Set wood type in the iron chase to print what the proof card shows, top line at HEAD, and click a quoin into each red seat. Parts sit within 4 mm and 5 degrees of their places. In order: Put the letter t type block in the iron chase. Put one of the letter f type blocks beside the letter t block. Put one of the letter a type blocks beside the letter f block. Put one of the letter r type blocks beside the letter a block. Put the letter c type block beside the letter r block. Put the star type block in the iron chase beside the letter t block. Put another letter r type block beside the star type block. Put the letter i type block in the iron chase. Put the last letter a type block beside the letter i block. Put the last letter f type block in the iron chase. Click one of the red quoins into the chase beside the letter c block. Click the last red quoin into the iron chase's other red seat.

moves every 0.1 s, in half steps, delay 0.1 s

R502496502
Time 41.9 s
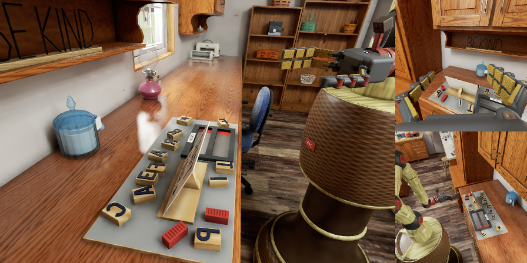C527 R558521365402508481481489597132e636414393

R497502508502504498500
R487510515504510496460
R471522527509524491460
R456532538511538485460
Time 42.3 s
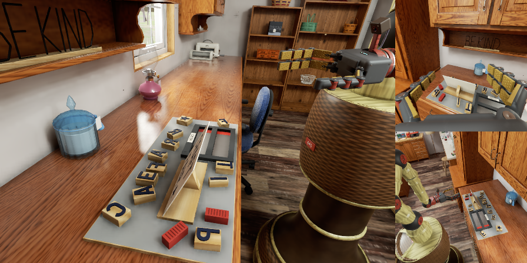C527 R556524367401511489487486598126e634414392

R449536545515548473460
R449536549516556463460
R451532550513558451460
R455532548510558441463
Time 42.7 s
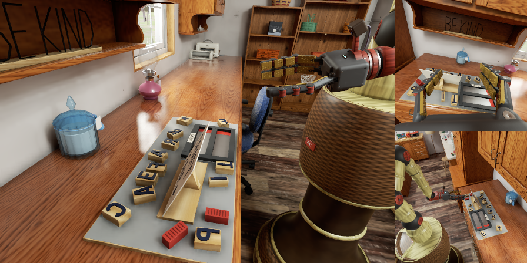C527 R545532377409532526518475595091e629411388

R457528546506554432500
R460526544501550426500
R460524542490544421500
R458524538478538419500
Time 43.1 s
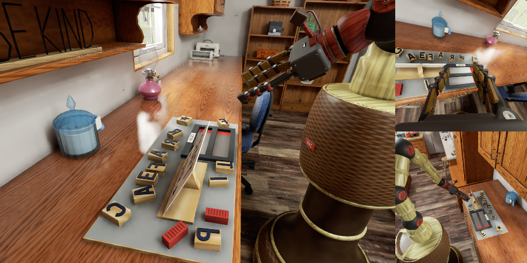C527 R537538385448568552534461586064e618405390

R456524540465530424500
R452526544450524433500
R445528547437518446500
R439530548435512468500
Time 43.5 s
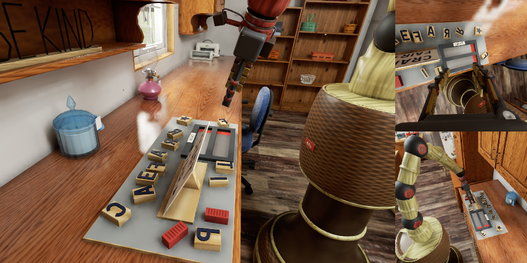C527 R527544393495595530534474590064e601406401

R443530545443506486500
R463528533462502498500
R482522518480502504500
R495512506
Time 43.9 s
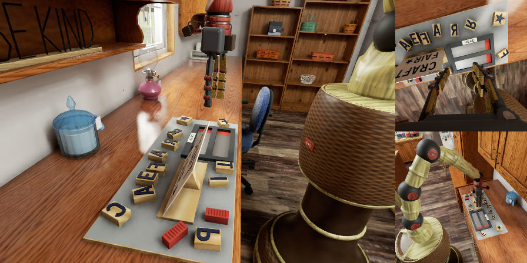C527 R517550400501600501536499593064e593409411

R502502500498500502500
R502496500
hold
hold
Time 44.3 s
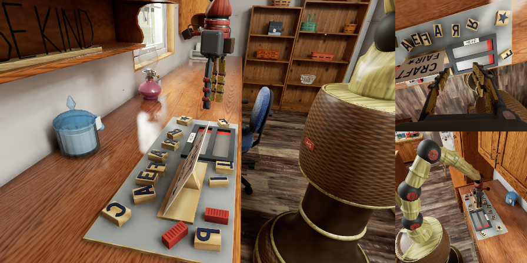C527 R517550400500600500536500593064e593409412

hold
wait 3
R504494502
R506494503
hold
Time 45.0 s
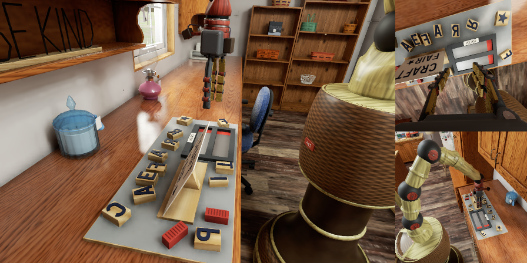C527 R517550400500600500536500593064e593408412

hold
hold
R502512502500506500494
R504530502500514500500
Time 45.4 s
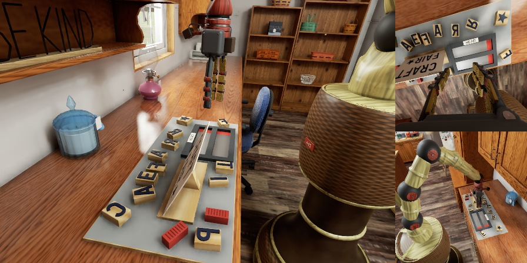C527 R518550400500600500538500593064e593409412

R514558505500530500500
R523572508500546500500
R548580507500564500500
R562572498500574502500
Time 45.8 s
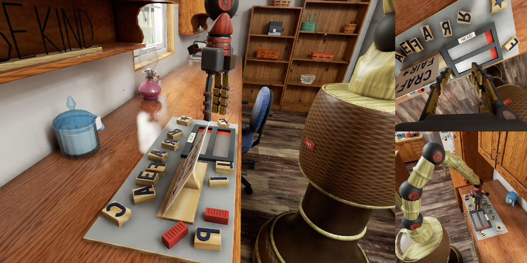C527 R522564401501600500563499578058e587414411

R577556477500582502500
R575538453500584502500
R555524429500584500500
R529518412500578500500
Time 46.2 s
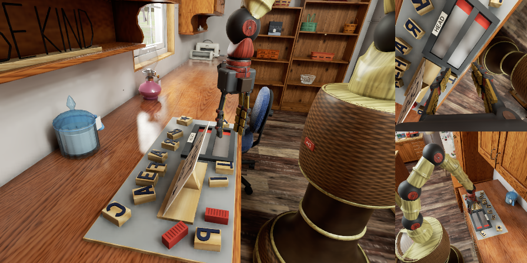C527 R536574392500600500595500531058e589415405

R492518413500568500500
R473522427498554498500
R470526455498536498500
R482526480498520500500
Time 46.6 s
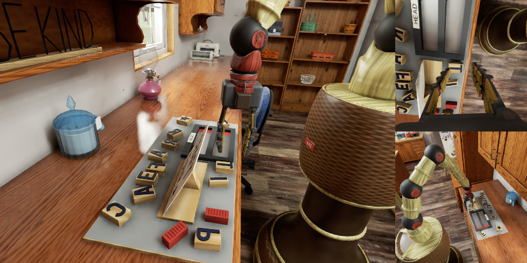C527 R532579377501600501600499493058e584421396

R494516495
R500502500498502502500
hold
R502496502
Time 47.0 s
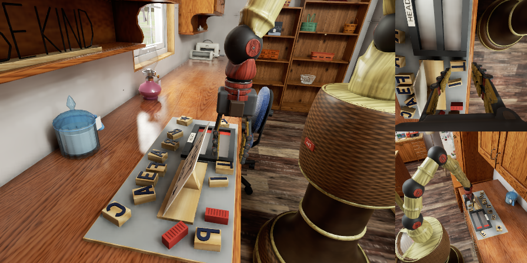C527 R531581376500600500599500489058e583422395

hold
hold
hold
hold
hold
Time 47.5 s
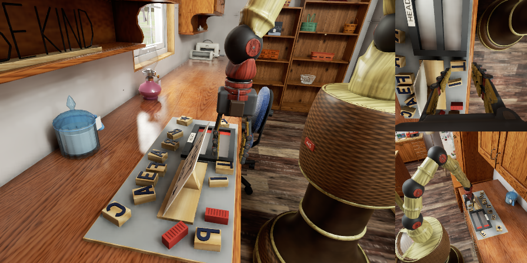C527 R531581376500600500599500490058e583422395

R498502504
R491508505
R489516507
R491518505
R498518504
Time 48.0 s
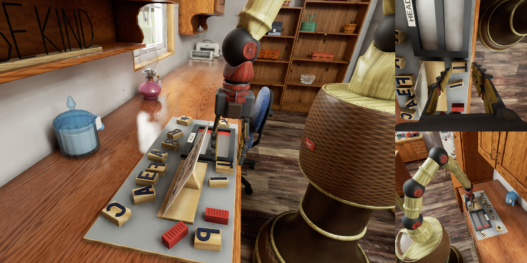C527 R529584377500600500599500490058e580425395

R502518502
R502518502
R502516500
R500508500
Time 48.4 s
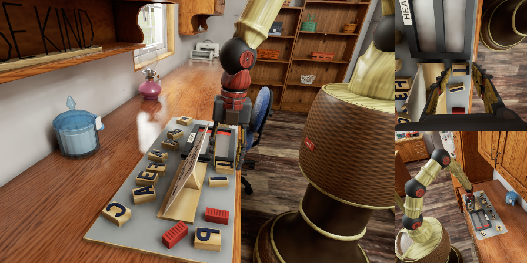C527 R529588377500600500599500490058e578428394

hold
hold
R502496502500502500481
hold
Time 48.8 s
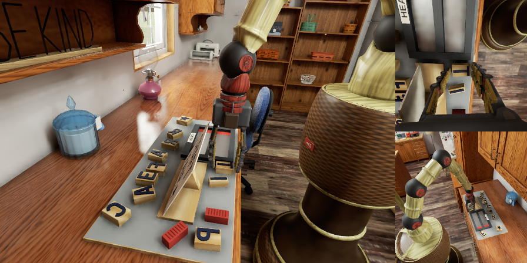C527 R529589377500600500599500489058e577428394

R502496502500500500500
hold
hold
hold
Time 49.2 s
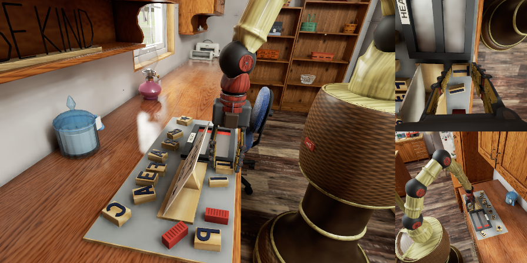C527 R529589377500600500599500489050e578428394

hold
hold
hold
hold
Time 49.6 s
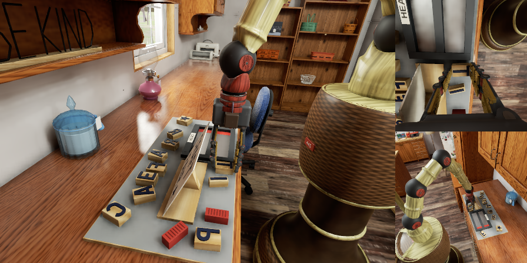C527 R529589377500600500599500489049e577428394

R502482502
R504466504500506500500
R509456513500528500500
R517458528500552498500
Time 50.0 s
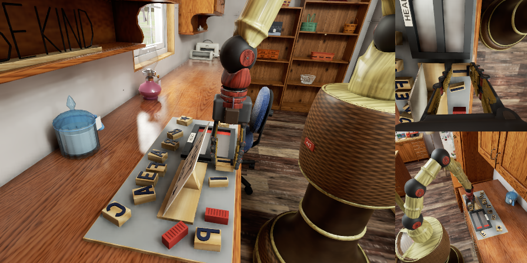C527 R529584378500600500598500482049e580425396

R516468546500578498500
R508476559500596498500
R500486562500606496500
R492488560502608496500
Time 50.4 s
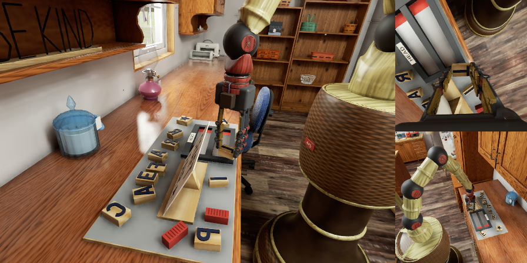C527 R531579388502600499570498429049e583421402

R485490553502608496500
R481492548504606496500
R478494546504606496500
R474496544504608496500
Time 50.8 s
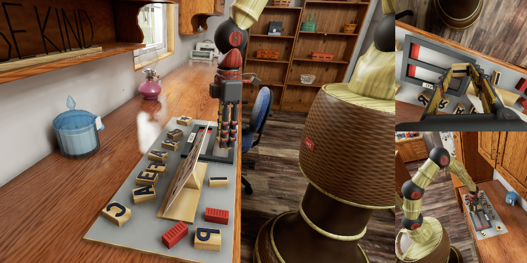C527 R527578398504600499504499400049e581421408

R468498539504608496500
R463498535504608496500
R459500528506608497500
R454500522506608499500
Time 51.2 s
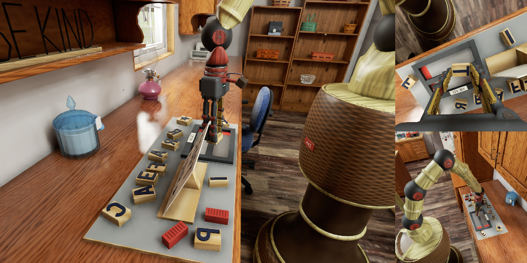C527 R521579404506600498442502419049e578423411

R449502511506608499500
R448504497506606497500
R458504476506598497500
R470502459508586497500
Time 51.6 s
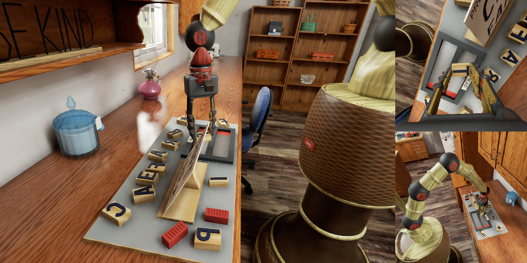C527 R510580404508600498401508487049e571429412

R492502461506562499500
R504502474502536500500
R509500491500516502500
R504496498
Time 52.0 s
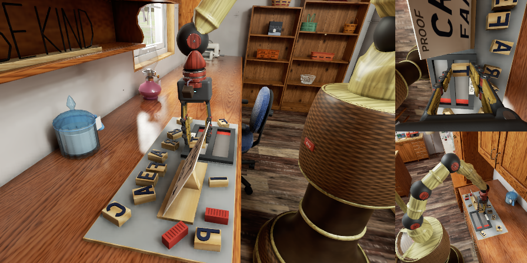C527 R509581398508600499402508518049e570431409

hold
hold
hold
hold
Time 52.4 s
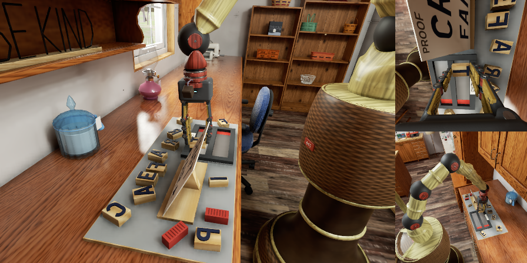C527 R509581398508600499402508518049e570431409

hold
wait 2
R504504502
R504510502
R504516502
